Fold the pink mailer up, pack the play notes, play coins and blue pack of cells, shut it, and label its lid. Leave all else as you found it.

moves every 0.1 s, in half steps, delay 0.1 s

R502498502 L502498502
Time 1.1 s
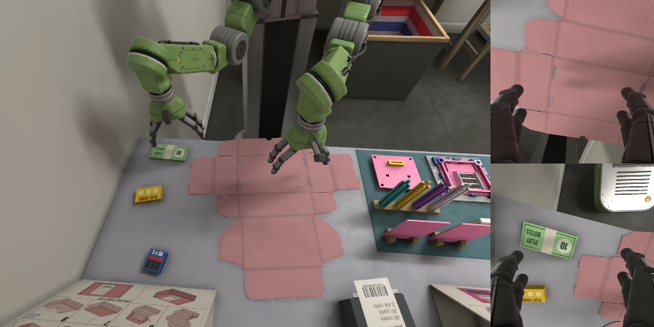C557 R450642366500600500598500518126t518426647i518574647m482574647r482426647e490607426 L538641342500600500402500482126t518574647i518426647m482426647r482574647e571594410

R500492502 L502494502
R500480502e500482498 L502480502e500482500
R500464502e500466500 L500462502e500466500
R503448504e500452500 L500448502e500452498
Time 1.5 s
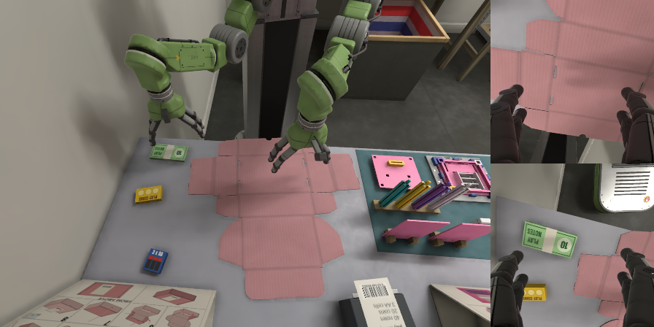C557 R450639366500600500598500518126t518426647i518574647m482574647r482426647e490605426 L538639341500600500402500482126t518574647i518426647m482426647r482574647e571593410

R503446504e500450500 L501448504e500452498
R500448502e500452498 L503450504e500452500
R500452502e500452498 L503452504e500452500
R502454502e500456500 L502454502e500454500
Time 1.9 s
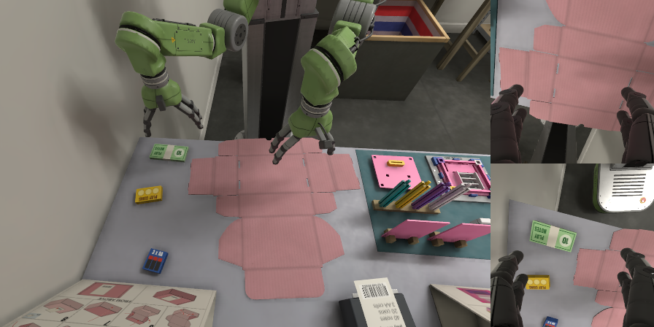C557 R450629366500600500598500518126t518426647i518574647m482574647r482426647e490595426 L538628342500600500402500482126t518574647i518426647m482426647r482574647e571583410

R502464502e500464500 L500464502e500462500
Re502480502 L500482502e500476500
R501494504
hold
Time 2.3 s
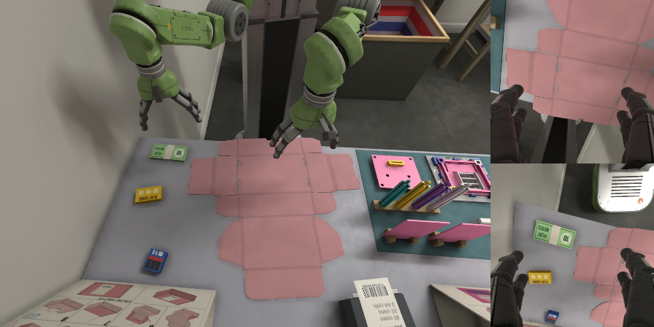C557 R450623366500600500598500518126t518426647i518574647m482574647r482426647e490588426 L538623342500600500402500482126t518574647i518426647m482426647r482574647e571575410

hold
hold
hold
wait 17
R531498471 L531504535494472501500
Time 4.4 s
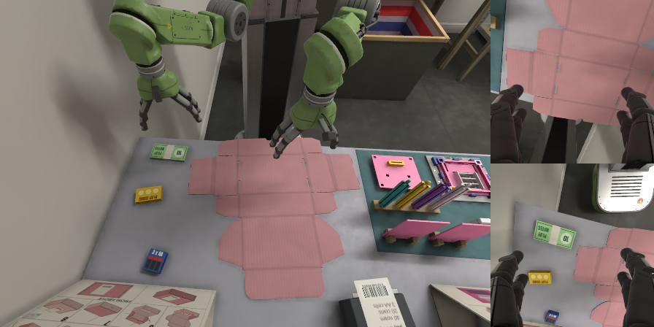C557 R450623366500600500598500518126t518426647i518574647m482574647r482426647e490587426 L538623341500600500402500482126t518574647i518426647m482426647r482574647e571575410

R560498441e499492476 L560512566490442500500
R577496427e500484469 L576516583488426500500
R581498437e505484473 L575514581488426502500
R591504464e513498495 L573516581488426502500
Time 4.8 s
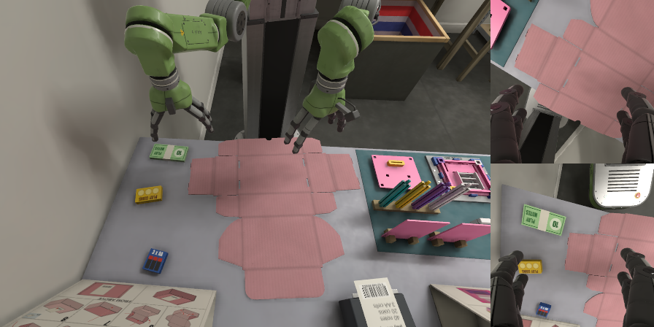C557 R461623355500600501598500518126t518426647i518574647m482574647r482426647e490586422 L549625353500600493416496446126t518574647i518426647m482426647r482574647e579582423

R598510493 L571518580489426504500
R604514512 L571516582489426506500
R605514516 L573516581489426506500
R605514516 L573518581489426508500
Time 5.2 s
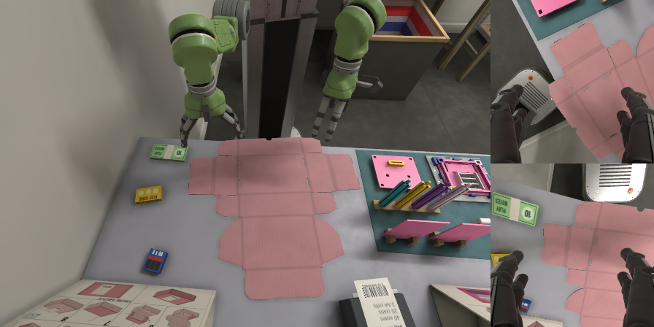C557 R481625353499600500598501518126t518426647i518574647m482574647r482426647e493587424 L564628369502599484454486412126t518574647i518426647m482426647r482574647e589592444

R605514514 L573518579488428511500
R606516511 L573518579488428511500
R606516511e508494511 L566516576488432511500
R605514514e508484509 L543510551491456508500
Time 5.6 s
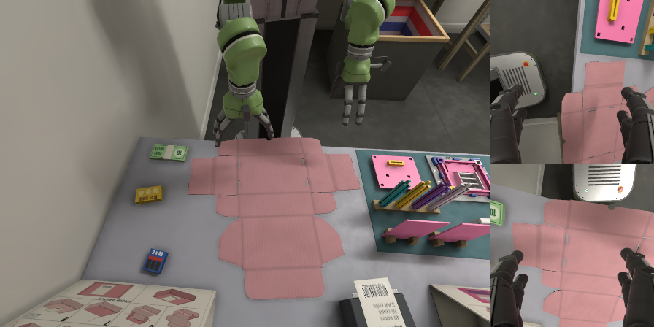C557 R503629355499600500598501518126t518426647i518574647m482574647r482426647e496591428 L579632385504597476504476403126t518574647i518426647m482426647r482574647e596598466

R603514514e508496500 L516504521496482503500e505498527
R604514512e505504497 L503502504e500502500
R598514509
R563508508500500498500
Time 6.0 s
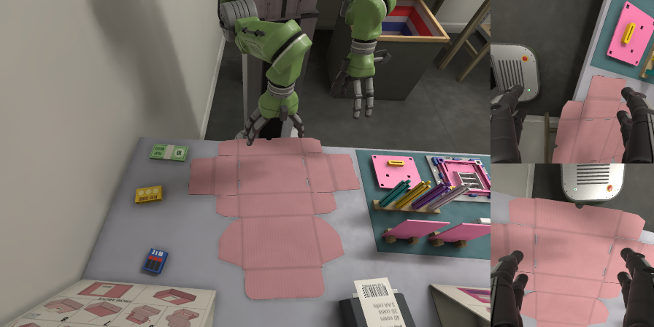C557 R524632358499600500598501518126t518426647i518574647m482574647r482426647e498589428 L582632389505596474518473405126t518574647i518426647m482426647r482574647e598598475

R525502503
hold
hold
hold
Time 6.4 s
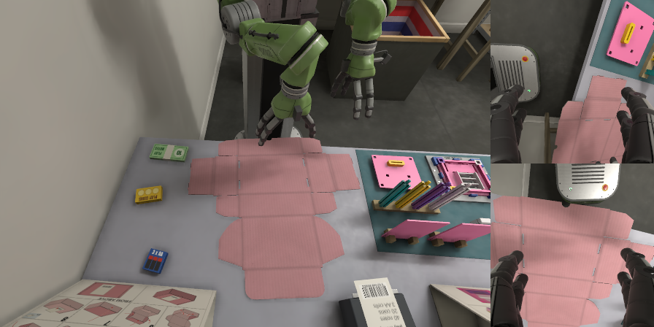C557 R530632359499600500598501518126t518426647i518574647m482574647r482426647e499590426 L583633389505596474518474405126t518574647i518426647m482426647r482574647e598598475

hold
B499496496
B497484483
B494469467
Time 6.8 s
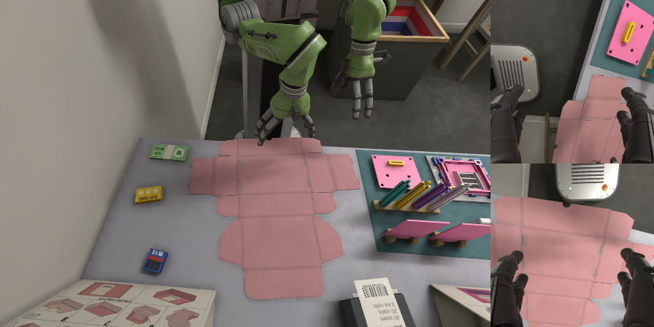C557 R528632359499600500598501517126t518426647i518574647m482574647r482426647e498590426 L582633389504596474517474405126t518574647i518426647m482426647r482574647e598598475

B491458455
B490456452
B492461459
B495475474
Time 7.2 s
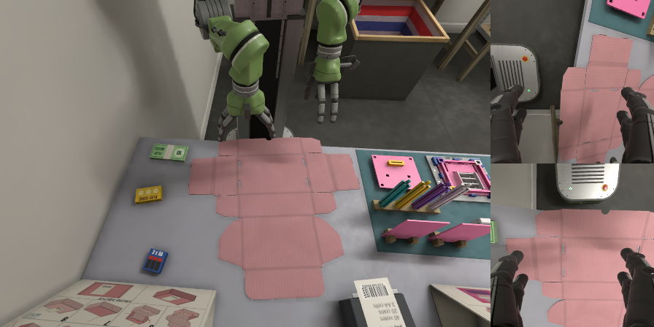C557 R497632362500600500600500505126t518426647i518574647m482574647r482426647e479590432 L554632385502596474505474404126t518574647i518426647m482426647r482574647e584598469

hold
hold
hold
hold
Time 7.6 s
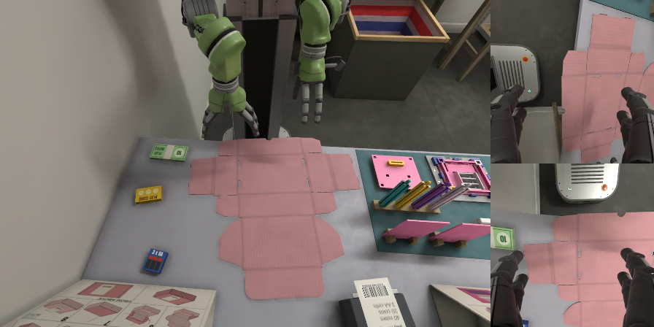C557 R492632363500600500600500502126t518426647i518574647m482574647r482426647e472590435 L549633385501596474503474404126t518574647i518426647m482426647r482574647e577598468

hold
hold
hold
hold
